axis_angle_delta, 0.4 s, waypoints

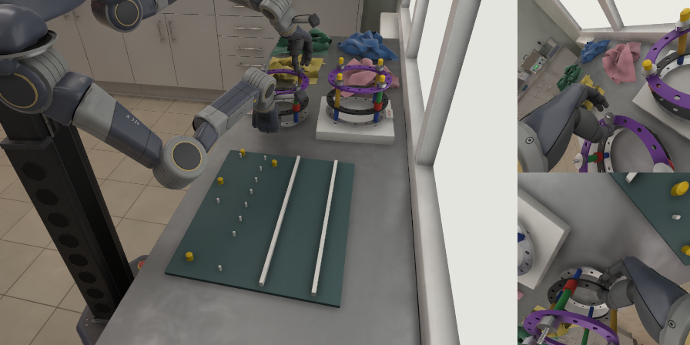R 495 211 52, 12 94 -31, -4 -31 -95, 0, tips 15 39 123, 23 54 125, 6 52 126, -10 43 56, -22 42 51. L 567 349 150, 1 0 -100, -49 -87 0, 35, tips 15 -22 124, 23 -72 125, 7 -72 126, -10 -40 66, -22 -39 59. Base. Camera 548 -823 641, -9 78 -62, 100 8 -4

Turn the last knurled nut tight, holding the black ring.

right position: 0.0 0.0 0.0; rotation: -0.46 0.38 -0.80 0.5; thumb: 0.3 2.6 -1.2; index: -0.1 -0.9 -0.3; middle: -0.2 -2.4 -1.8; ring: 0.0 -0.1 0.0; little: 0.0 0.0 0.0
left position: -0.1 0.0 -0.2; rotation: -0.01 0.01 1.00 49.8; gripper: 3.6; thumb: 0.0 0.0 0.0; index: 0.1 0.0 0.1; middle: 0.0 0.0 0.0; ring: 0.0 0.0 0.0; little: 0.0 0.0 0.0
base: 0.0 0.0 0.0
